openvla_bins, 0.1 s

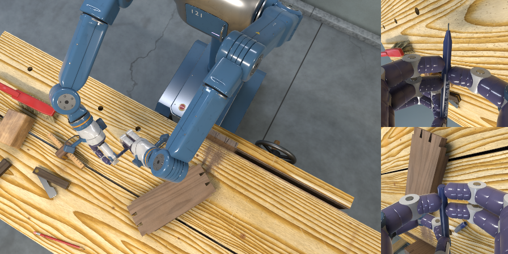R -231 103 910, 39 75 53, -61 -22 76, 2, tips 0 -11 130, 12 8 131, -12 8 131. L -187 57 936, -58 -17 79, 41 78 47, 3, tips 0 12 129, 12 -8 130, -12 -8 131. Camera 1040, 0 -27 -96

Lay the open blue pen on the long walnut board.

128 128 128 128 128 128 9 128 126 128 128 130 128 128 130 128 128 128 128 128 128 128 0 128 128 128 128 128 128 128 128 128
